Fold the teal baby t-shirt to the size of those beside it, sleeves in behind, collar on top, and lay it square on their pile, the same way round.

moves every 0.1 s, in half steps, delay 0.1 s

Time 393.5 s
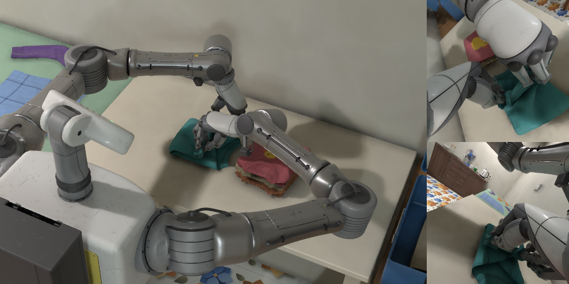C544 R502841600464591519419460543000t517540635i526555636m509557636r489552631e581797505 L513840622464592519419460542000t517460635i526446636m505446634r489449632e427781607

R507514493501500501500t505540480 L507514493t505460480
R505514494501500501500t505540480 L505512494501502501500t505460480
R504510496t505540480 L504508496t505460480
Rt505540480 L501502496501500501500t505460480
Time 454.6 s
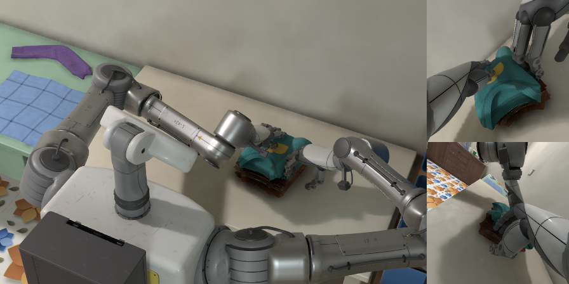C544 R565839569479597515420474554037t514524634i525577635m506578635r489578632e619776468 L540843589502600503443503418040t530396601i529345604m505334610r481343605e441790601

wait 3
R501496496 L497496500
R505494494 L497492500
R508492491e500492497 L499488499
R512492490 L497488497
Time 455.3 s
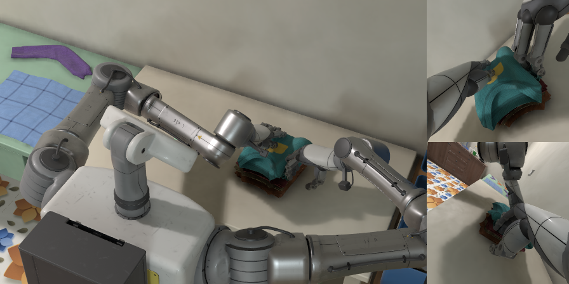C544 R566838568479597515420474554037t514524634i525577635m506578635r489578632e619775467 L540842589502600503443503418040t530396601i529345604m505334610r481343605e441790601

R514490488499502499500 L497488497
R515490487499504499500 L497486500
R515490484497504497500 L497484500
R516488482497506497500 L499482499
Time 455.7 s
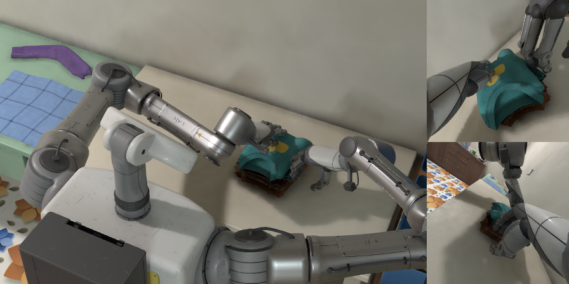C544 R570837565480597514421475556037t514524634i525577635m506578635r489578632e620772463 L540839589502600502443503418040t530396601i529345604m505334610r481343605e441788601

R518486484497506494500 L499482499
R518484484497508494500 L497484500
R516484482497508494500 L496482499
R516482480496508496500 L494480497
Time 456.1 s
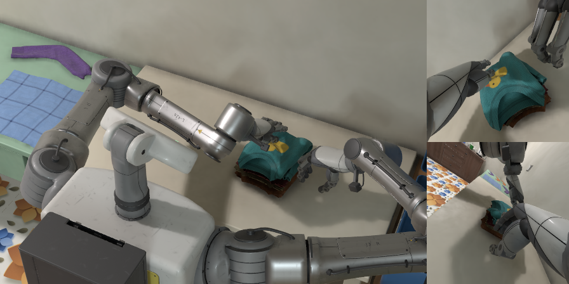C544 R574834561484598513424479561037t514524634i525577635m506578635r489578632e619769458 L540836589502600502443503418040t530396601i529345604m505334610r481343605e441787601

R515480478496512496500 L494478495
R513480480496516496500 L494480495
R512480478496516496500 L493478493
R512480478496518496500 L488480492
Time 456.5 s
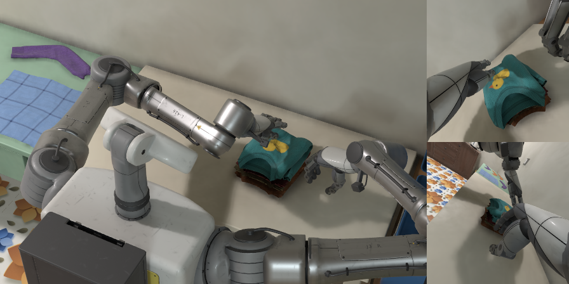C544 R578830557488599511429483569037t514524634i525577635m506578635r489578632e619764452 L539832588502600503443503418040t530396601i529345604m505334610r481343605e441784602

R510478477494518495500 L487482491
R509476476493518496500 L488486489e496486502
R509476476494518497500 L488490489
R509476476496518496500 L488494489
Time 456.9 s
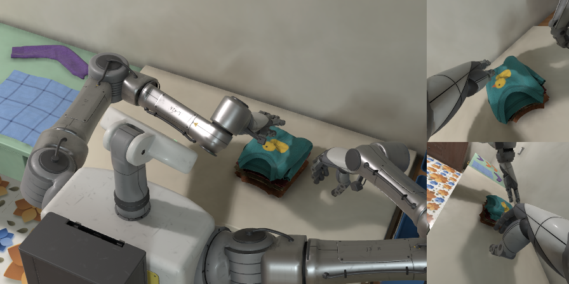C544 R580826553491599509438488577037t514524634i525577635m506578635r489578632e617759446 L537829586502600503443503418040t530396601i529345604m505334610r481343605e440782602

R506478476496518496500 L488496489
R506478476496518496500 L488496489
R506478476496516496500 L485496489
R503476476494516497500 L485498489
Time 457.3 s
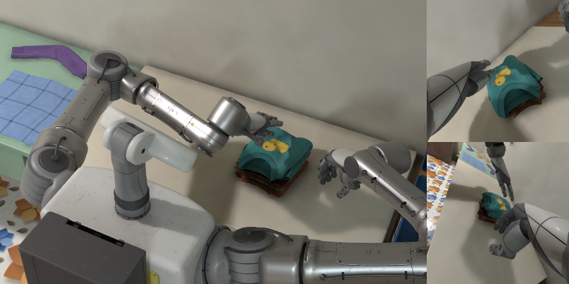C544 R582822548495600506448492585037t514524634i525577635m506578635r489578632e615755439 L535829584502600503443503418040t530396601i529345604m505334610r481343605e439782602

R502476477494516497500 L487498488
R502478480496514496500 L488498486
R499480480496512496500 L487498488
R499482480496512496500 L488498489
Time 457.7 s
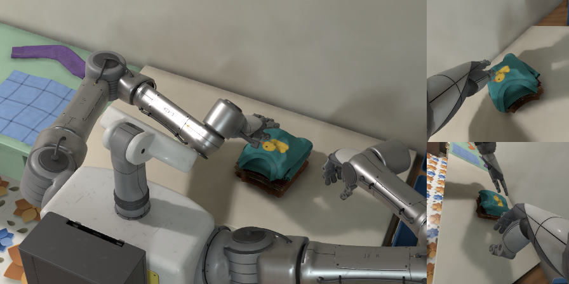C544 R583818543498600503458496590037t514524634i525577635m506578635r489578632e614752434 L533829582502600503443503418040t530396601i529345604m505334610r481343605e438782602

R499482483497512497500 L488498489
R498484485497510497500 L490498491
R498486487497508497500 L491498492
R495488490499506499500 L493498493
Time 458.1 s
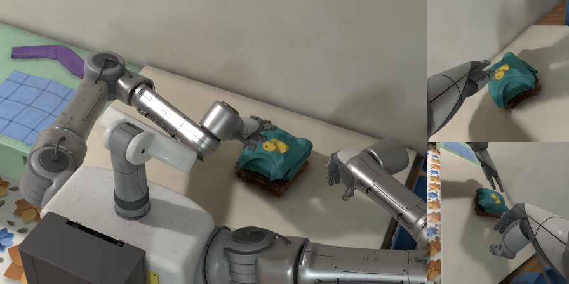C544 R584814539500600501466499594037t514524634i525577635m506578635r489578632e612751431 L531829580502600503443503418040t530396601i529345604m505334610r481343605e437782603

R497492494 L493498496
hold
hold
hold
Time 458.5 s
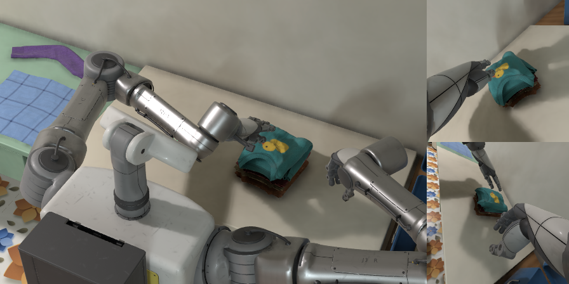C544 R584814539500600501467499594037t514524634i525577635m506578635r489578632e612750430 L530829579502600503443503418040t530396601i529345604m505334610r481343605e437782603

L497502494
L494504489
L489506485
L488508484
L489510482
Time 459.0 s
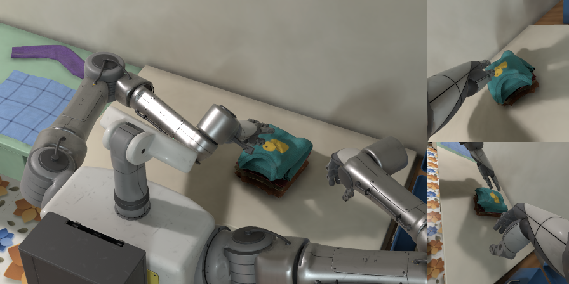C544 R584814539500600501467499594037t514524634i525577635m506578635r489578632e612750430 L529830577502600503443503418040t530396601i529345604m505334610r481343605e437784602

L489512482
L491516486
L491518489
L494520492
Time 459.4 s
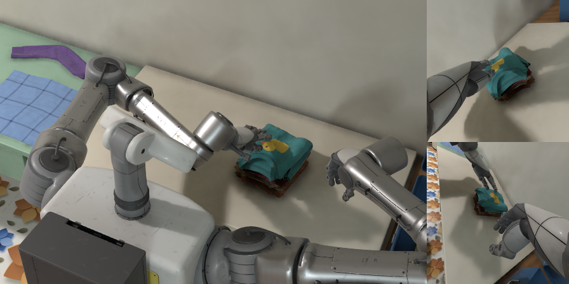C544 R584814539500600501467499594037t514524634i525577635m506578635r489578632e612750430 L528833574502600503443503418040t530396601i529345604m505334610r481343605e438787602

L496520496e497510500
L497520497e497510500
L496522499e499512499
L497522497
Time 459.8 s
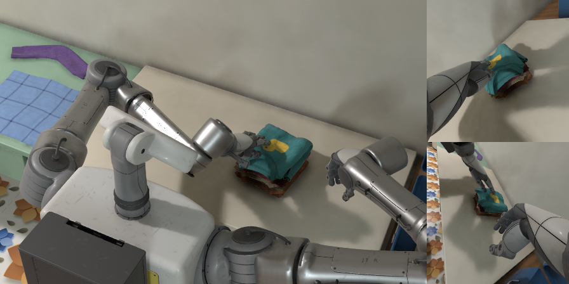C544 R584814539500600501467499594037t514524634i525577635m506578635r489578632e612750430 L527838573502600503443503418040t530396601i529345604m505334610r481343605e438789602

L499518499
L499516499
L497512500
L497506500
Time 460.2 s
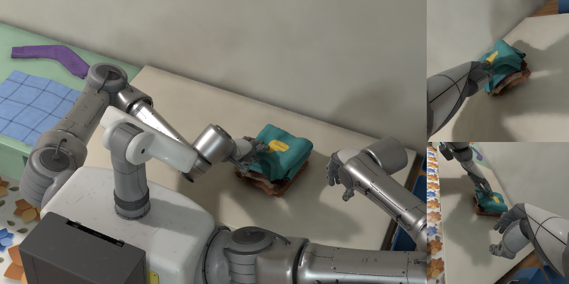C544 R584814539500600501467499594037t514524634i525577635m506578635r489578632e612750430 L527842573502600503443503418040t530396601i529345604m505334610r481343605e437792602

hold
hold
Lm500501500
L497494497
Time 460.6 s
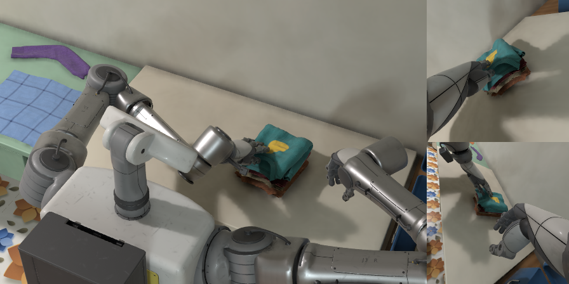C544 R584814539500600501467499594037t514524634i525577635m506578635r489578632e612750430 L527842573502600503443503418040t530396601i529345604m505335610r481343605e437792602

L497490497
L499484499
L499482499
L499482499
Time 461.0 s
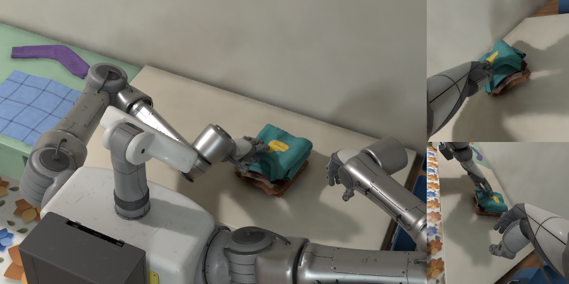C544 R584814539500600501467499594037t514524634i525577635m506578635r489578632e612750430 L527839573502600503443503418040t530396601i529345604m505335610r481343605e437790602

L499482499
L499480499
L499480499
L500482497
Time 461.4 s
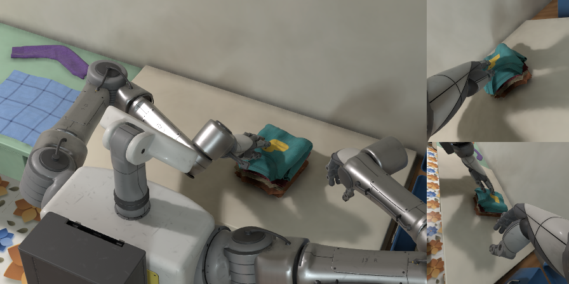C544 R584814539500600501467499594037t514524634i525577635m506578635r489578632e612750430 L527836573502600503443503418040t530396601i529345604m505335610r481343605e438788602

L503484497
L508484494
L511484491
L516484485
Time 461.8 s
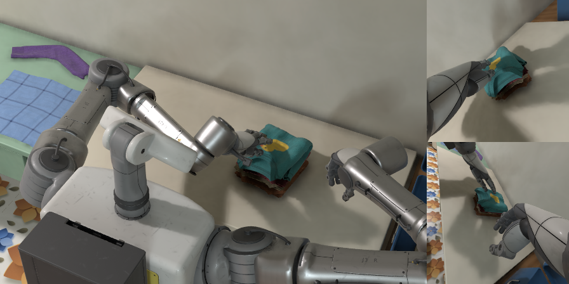C544 R584814539500600501467499594037t514524634i525577635m506578635r489578632e612750430 L530833572502600503443503418040t530396601i529345604m505335610r481343605e440787602

L521486484e525486496
L522490485
L521494484
L521498484
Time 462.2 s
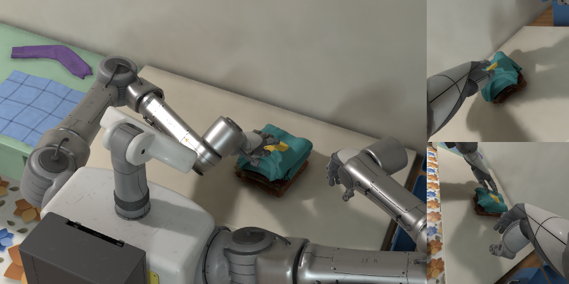C544 R584814539500600501467499594037t514524634i525577635m506578635r489578632e612750430 L535831568502600502443503418040t530396601i529345604m505335610r481343605e446784600

L521500484
L522504485
L521508484
L519510485
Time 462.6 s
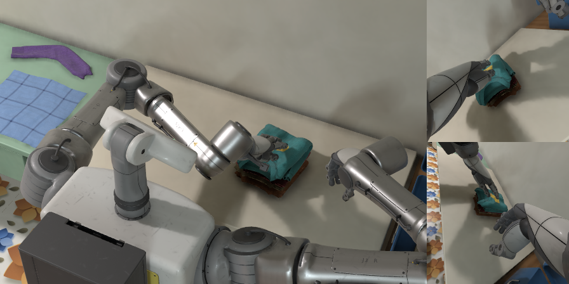C544 R584814539500600501467499594037t514524634i525577635m506578635r489578632e612750430 L539833565502600503443503418040t530396601i529345604m505335610r481343605e452786598

L515512487
L508512491
L503514497
L499514499
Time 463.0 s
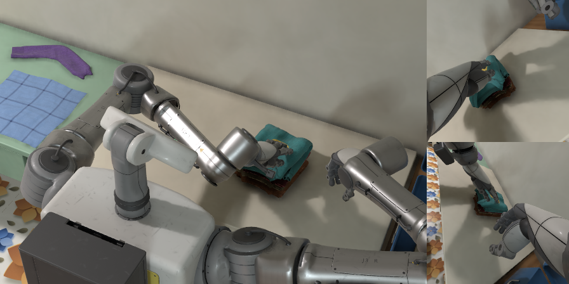C544 R584814539500600501467499594037t514524634i525577635m506578635r489578632e612750430 L542836564502600503443503418040t530396601i529345604m505335610r481343605e455788597

L499516499
L499516499
L499516499
L497516500
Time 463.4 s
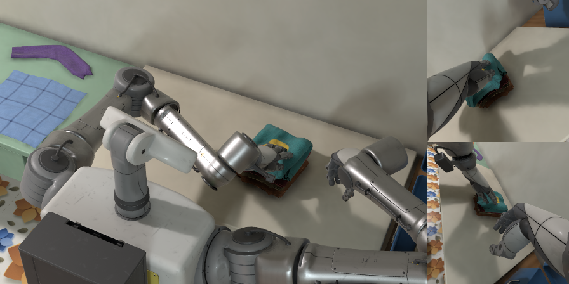C544 R584814539500600501467499594037t514524634i525577635m506578635r489578632e612750430 L542839564502600503443503418040t530396601i529345604m505335610r481343605e455790596

L497514500
L499512499
L497510497
hold
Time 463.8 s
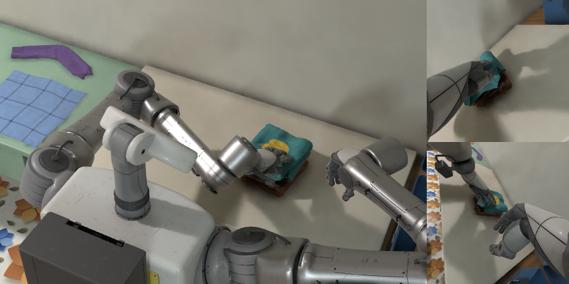C544 R584814539500600501467499594037t514524634i525577635m506578635r489578632e612750430 L542842564502600503443503418040t530396601i529345604m505335610r481343605e455792596

L497502500
hold
L499498499m500499500e503492500
L499492499
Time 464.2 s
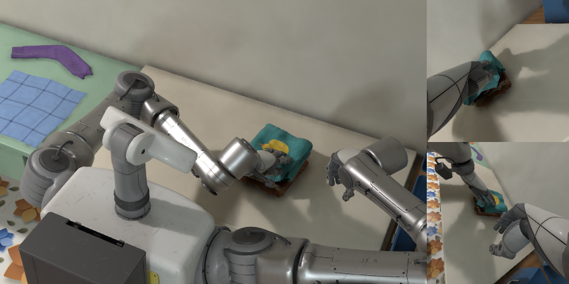C544 R584814539500600501467499594037t514524634i525577635m506578635r489578632e612750430 L542842564502600503443503418040t530396601i529345604m505334609r481343605e455792596

L499484499
L497480500m500501501
L496476499
L496474499
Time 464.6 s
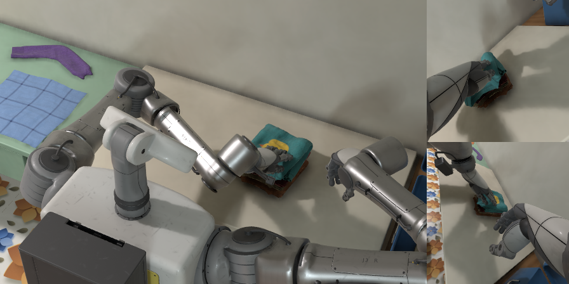C544 R584814539500600501467499594037t514524634i525577635m506578635r489578632e612750430 L542838564502600503443503418040t530396601i529345604m505334610r481343605e455790596

L499472499
L499472501
L500472506
L502474513
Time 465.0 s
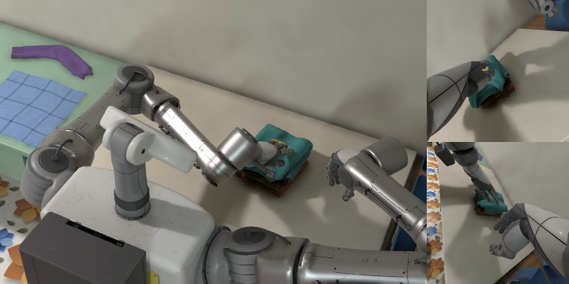C544 R584814539500600501467499594037t514524634i525577635m506578635r489578632e612750430 L542833565502600503443503418040t530396601i529345604m505334610r481343605e455787597

L506474520
L510476525
L511476529
L511478532e493478505
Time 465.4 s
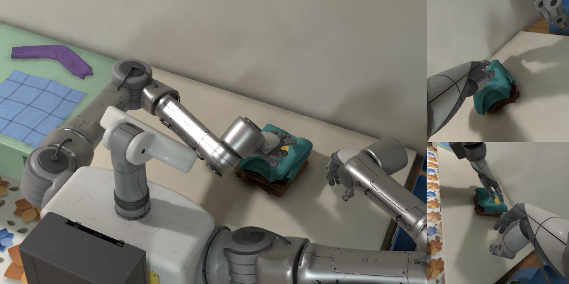C544 R584814539500600501467499594037t514524634i525577635m506578635r489578632e612750430 L545828570502600502443503418040t530396601i529345604m505334610r481343605e454783597

L511480532
L508482529
L508484527
L508484524
